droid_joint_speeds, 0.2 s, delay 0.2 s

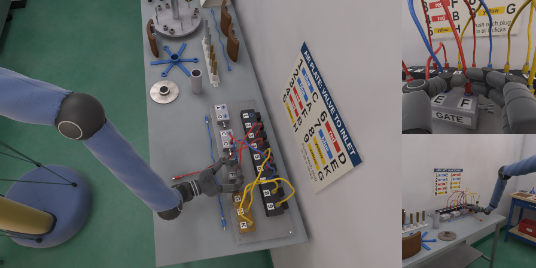R joints -6 76 -106 52 60 -63 -119, 110 -1227 76, 49 -87 -2, -87 -48 -11, 2, tips 0 -16 159, 15 4 159, -15 14 161. Torso joints 899. Base. Camera -252 -1130 1041, 46 7 -88, 13 -99 -1

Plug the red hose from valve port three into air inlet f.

[0.00, 0.00, 0.00, 0.00, 0.01, 0.00, -0.01, 0.87, 0.000, -0.013, -0.002, 0.000, 0.013, -0.002, 0.000, 0.008, -0.004, 0.000, 0.000, 0.000, 0.00]
